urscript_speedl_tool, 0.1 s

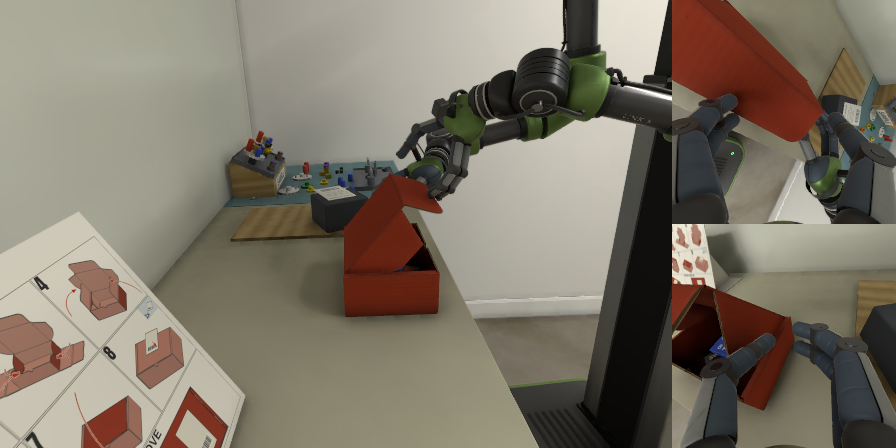R 89 274 868, -84 36 -41, -40 9 91, 19, tips 0 -19 145, 12 18 147, -12 18 146. L 143 187 747, -58 80 18, -39 -46 80, 100, tips 0 59 146, 12 -58 146, -12 -58 146. Base. Camera 399, -2 35 94, 100 6 0

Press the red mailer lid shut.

speedl(in_tool([0.080, 0.037, 0.098, 0.22, -0.62, 0.16]), a=5) # right
rq_move(215) # right
set_thumb([0.000, 0.000, 0.000]) # right
set_index([0.000, 0.000, 0.000]) # right
set_middle([0.000, 0.000, 0.000]) # right
speedl(in_tool([0.001, 0.001, 0.003, 0.00, 0.00, 0.00]), a=5) # left
rq_move(52) # left
set_thumb([0.000, 0.000, 0.000]) # left
set_index([0.000, 0.000, 0.000]) # left
set_middle([0.000, 0.000, 0.000]) # left
set_base([0.000, 0.000, 0.00])
